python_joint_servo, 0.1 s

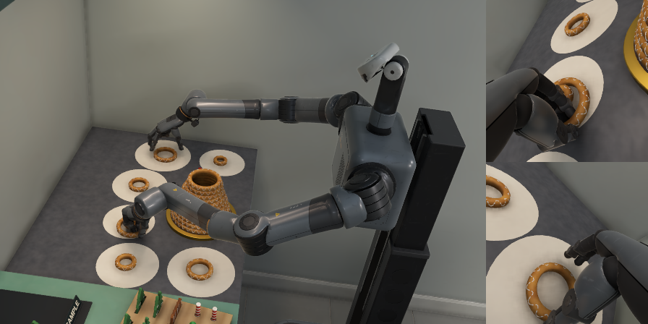R joints 39 50 -32 59 65 -48 -7, 704 -436 45, -1 0 -100, 98 18 -1, 95, tips 17 -9 123, 29 102 125, 6 102 124, -13 40 66. L joints 60 24 -65 58 73 -43 -10, 700 17 16, -1 1 -100, -65 76 1, 9, tips 16 -34 124, 25 -60 125, 6 -59 124, -13 -40 63. Torso joints 670. Base. Camera 385 1317 1233, 1 -82 -57, -99 -9 11
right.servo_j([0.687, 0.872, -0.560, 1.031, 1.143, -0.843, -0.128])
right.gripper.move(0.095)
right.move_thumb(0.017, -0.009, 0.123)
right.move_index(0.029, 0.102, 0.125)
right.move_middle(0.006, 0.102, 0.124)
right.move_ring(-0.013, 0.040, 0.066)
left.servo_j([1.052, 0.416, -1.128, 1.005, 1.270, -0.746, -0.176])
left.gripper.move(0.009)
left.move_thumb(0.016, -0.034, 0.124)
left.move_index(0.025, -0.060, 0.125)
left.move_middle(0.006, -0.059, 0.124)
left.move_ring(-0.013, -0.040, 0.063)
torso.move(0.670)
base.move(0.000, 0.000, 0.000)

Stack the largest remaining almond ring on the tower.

right.servo_j([0.685, 0.874, -0.559, 1.036, 1.141, -0.843, -0.125])
right.gripper.move(0.094)
right.move_index(0.029, 0.101, 0.125)
right.move_ring(-0.013, 0.041, 0.066)
left.servo_j([1.058, 0.441, -1.120, 1.049, 1.260, -0.768, -0.149])
left.gripper.move(0.000)
left.move_thumb(0.020, -0.063, 0.112)
left.move_index(0.024, -0.046, 0.120)
left.move_middle(0.006, -0.046, 0.119)
left.move_ring(-0.013, -0.040, 0.061)
